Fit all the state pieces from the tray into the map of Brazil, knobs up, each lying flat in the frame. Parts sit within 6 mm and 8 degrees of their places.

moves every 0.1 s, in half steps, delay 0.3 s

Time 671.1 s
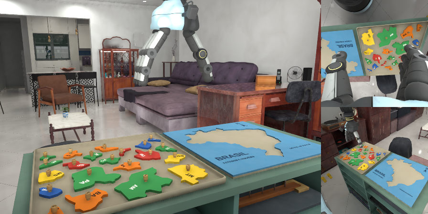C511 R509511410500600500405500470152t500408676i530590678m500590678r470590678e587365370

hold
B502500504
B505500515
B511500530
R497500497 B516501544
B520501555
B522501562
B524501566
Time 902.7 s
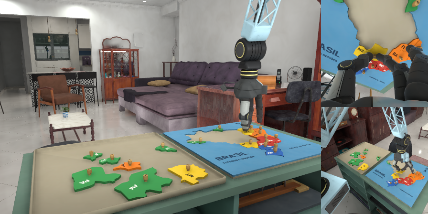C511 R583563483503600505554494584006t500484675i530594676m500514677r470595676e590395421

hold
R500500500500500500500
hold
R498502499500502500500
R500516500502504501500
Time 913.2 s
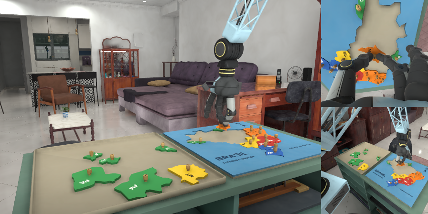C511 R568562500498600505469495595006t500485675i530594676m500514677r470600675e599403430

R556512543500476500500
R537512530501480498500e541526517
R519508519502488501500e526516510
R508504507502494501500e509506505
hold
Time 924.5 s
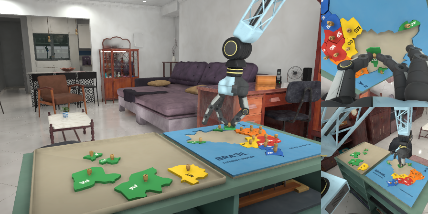C511 R569562491494600501403494525006t500484675i530594677m500514677r470595676e617404430

R543510518500464500500
R537512516500464500500
R531514510500468500500
R520512508500474500500
R511508504500484500500
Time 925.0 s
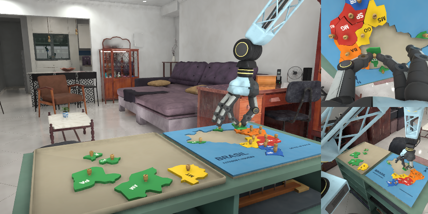C511 R581563496494600499401494490006t500484675i530594677m500514677r470595676e631409432

R504504501
hold
hold
R502516501500494500500
R502530501500490500500
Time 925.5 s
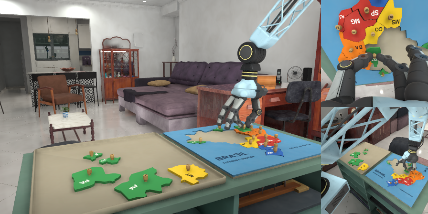C511 R585566498494600498404494473006t500484675i530594677m500514677r470595676e637414434

R502534501500492500500
R500524500
R503512499502504501500
R504506499502510501500
R507504498500514500500
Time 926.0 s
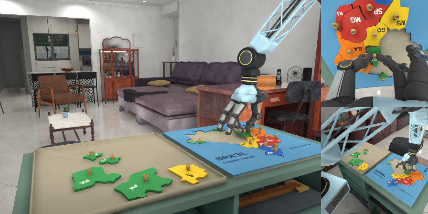C511 R585571498494600498405494468006t500484675i530594677m500514677r470595676e637417436

R509502499500518500500
hold
R503500499500504500500
R500500500
hold
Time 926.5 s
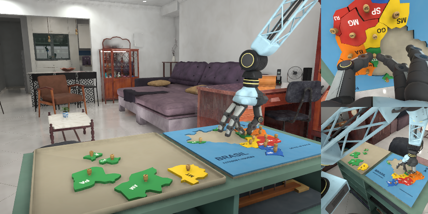C511 R587573498494600499402494479006t500484675i530594677m500514677r470595676e636417436

Rt500507497m500488495r500499500
Rt500502499m500496499
Rt500499500m500501500r500501500
Rr500501500
Rt500499500m500501500
Rt500499500
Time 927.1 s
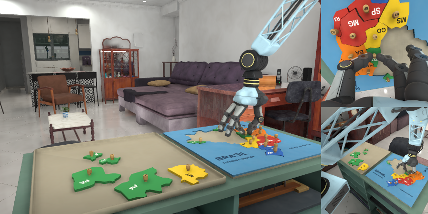C511 R587573498494600499402494479009t500483675i530594677m500515677r470596676e636417436

Rt500497500m500503500
Rt500496500m500504500
Rt500497500i500502499m500503500r500502499
Rt500497500i500516492m500502500r500515492
R500498500i500517491r500519489
R500484500i500516490m500501500r500518489e506494494
R499470497500502500500i500513491r500514489e506484487
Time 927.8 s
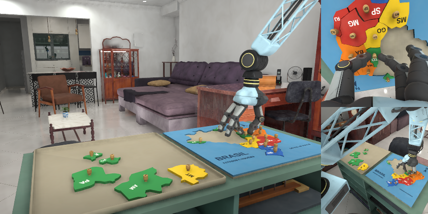C511 R587573498494600499402494479017t500479675i530595676m500519678r470597675e636417436

R494462494500510500500t500499501i500513490r500511491e497474484
R481464488500518500500i500510492e482468484
R458474474500526500500i500505495e461466486
R435484459500534500500i500505496r500502498e439466487
R419492450501536498500e424466489
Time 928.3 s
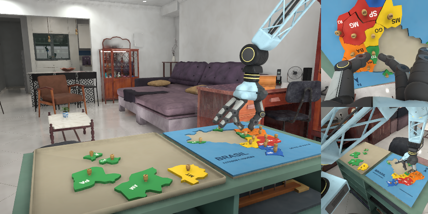C511 R586567497494600499401494484020t500477676i530621661m500520678r470621660e637414434

R412498445500536500500e415468490
R411500443498536499500m500501501e409472488
R411500443498538499500e409474484
R409500442500538500500e407478482
R409498442500536500500
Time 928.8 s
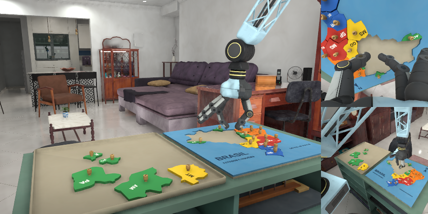C511 R567564485494600501401494516020t500477676i530623658m500520678r470624657e620404430

R409498442500536500500
R409500442500536500500
R411500443500536500500
R410500445500536500500
R410500445500536500500
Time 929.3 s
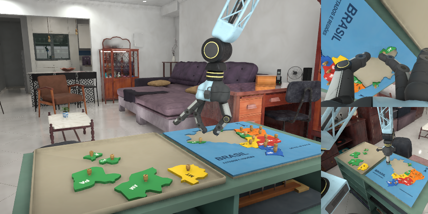C511 R543564470495600503413494549021t500477676i530623658m500521678r470624657e595398425

R409500442500536500500
R409498442500536500500
R409498442500536500500
R409500442500536500500
R409500442500536500500
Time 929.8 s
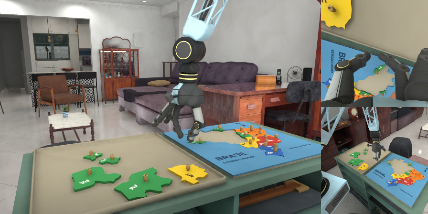C511 R516564453497600504438495578021t500477676i530623658m500521678r470624657e565395412

R411500443500536500500e431508453
R411500443500536500500
R410500445501536503500
R408500444501536503500
R409500442500536500500
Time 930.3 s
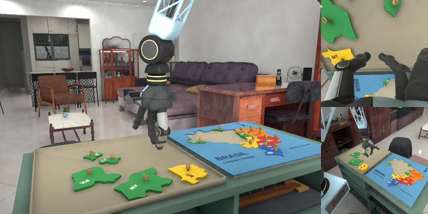C511 R494564439499600505465495593021t500477676i530623658m500521678r470624657e548397401

R411500443500536500500
R409502442500536500500
R411506443500536500500
R419512450500534500500
R431514458502532501500
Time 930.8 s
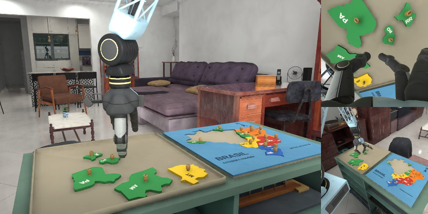C511 R467564422500600505502495600021t500477676i530623658m500521678r470624657e527402383

R451514470501528503500
R469510480499520502500
R488506492500510500500
hold
R500500500
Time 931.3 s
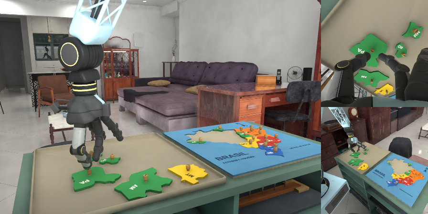C511 R451567413502600505528494596021t500477676i530623658m500521678r470624657e516408373

hold
R500502500
R500512500
R500522500
R500526500
R500520500
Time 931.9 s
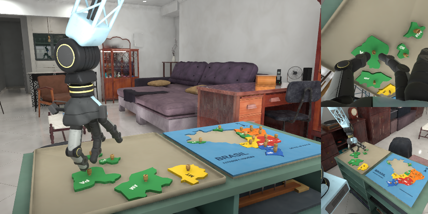C511 R450568412502600505530494595021t500477676i530623658m500521678r470624657e514410372

R500510500
hold
hold
hold
Rt500504500i500501499m500495500
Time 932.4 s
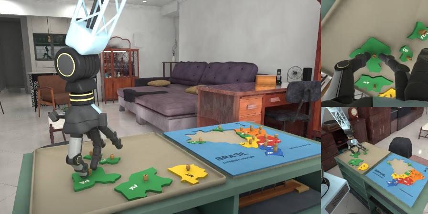C511 R450573412502600505530494595021t500477676i530623658m500521678r470624657e512413373

Rt500506500m500494500
Rm500494500
Rt500506500i500502498m500494500
Rt500504499i500502498m500494498r500499501
Rt500507497i500499501m500488495r500496504
Rt500510495i500495504m500484492r500493506
Rt500509496i500491507m500486494r500492506
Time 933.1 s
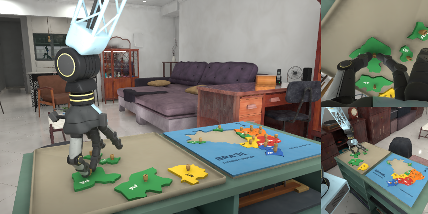C511 R450573412502600505530494595009t500483676i530622659m500515679r470624657e512413373

R500492500t500509496i500491507m500486494r500492506e508494507
R500476500t500511496i500492506m500484493r500492506e513484504
R505462504500498500500i500492505m500483493r500492505
R508454507500490500500i500494504r500492505
R521460515500478500500i500495503r500492505
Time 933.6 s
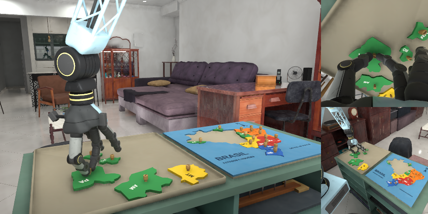C511 R450572412502600505530494595006t500484675i530613666m500513678r470615664e513413373

R535470528500470500500i500494503r500492505
R551484539498464499500i500496502r500492505
R559494546498462499500i500496502r500491504
R562500549500462500500t500510496i500495502m500484493
R560500548500462500500
